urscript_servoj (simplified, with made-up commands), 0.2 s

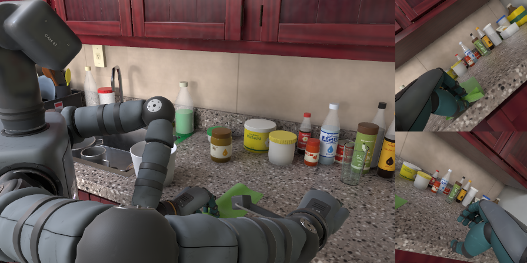R joints 127 54 -147 94 -138 -14 -107, 568 -183 1055, 37 41 -83, 74 42 53, 40, tips 15 19 124, 21 74 125, 4 74 125, -13 75 122, -27 77 109. L joints 103 -14 -130 110 53 -115 155, 433 18 961, 57 30 -76, -68 -35 -65, 0, tips 15 -37 125, 22 -51 126, 4 -52 126, -13 -47 122, -27 -48 109. Torso joints 739. Camera 207 -602 1448, 27 89 -36, 96 -29 0
right: servoj([2.2144, 0.9396, -2.5725, 1.6388, -2.4068, -0.2449, -1.8757])
right: rq_move(149)
right: set_thumb([0.015, 0.019, 0.124])
right: set_index([0.021, 0.074, 0.125])
right: set_middle([0.004, 0.074, 0.125])
right: set_ring([-0.013, 0.075, 0.122])
right: set_little([-0.027, 0.077, 0.109])
left: servoj([1.7966, -0.2468, -2.2755, 1.9225, 0.9202, -2.0152, 2.7139])
left: rq_move(254)
left: set_thumb([0.015, -0.037, 0.125])
left: set_index([0.022, -0.051, 0.126])
left: set_middle([0.004, -0.052, 0.126])
left: set_ring([-0.013, -0.047, 0.122])
left: set_little([-0.027, -0.048, 0.109])
set_torso([0.739])

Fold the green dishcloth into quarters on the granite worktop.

right: rq_move(148)
right: set_index([0.021, 0.073, 0.125])
left: servoj([1.8257, -0.1298, -2.1587, 1.9593, 0.9181, -1.9999, 2.6199])
left: set_thumb([0.015, -0.048, 0.122])
left: set_index([0.021, -0.044, 0.123])
left: set_middle([0.004, -0.048, 0.124])
left: set_little([-0.027, -0.049, 0.109])
